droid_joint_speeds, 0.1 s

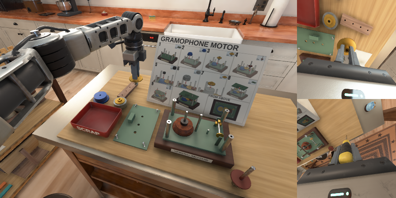R joints 127 65 -99 94 -73 113 -134, 403 -366 327, 2 -1 -100, -25 -97 1, 29. L joints 89 24 -84 45 86 -94 -69, 606 245 139, 0 0 -100, 100 1 0, 15. Torso joints 489. Base. Head 18 41. Camera 120 26 461, 72 24 -66, 31 -95 0

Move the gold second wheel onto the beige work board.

[-0.01, 0.00, -0.01, 0.01, -0.01, -0.01, 0.00, 0.83, -0.30, -0.05, -0.13, -0.14, -0.01, 0.37, -0.08, 1.00, 0.005, 0.000, 0.000, 0.00, 0.00, 0.00]
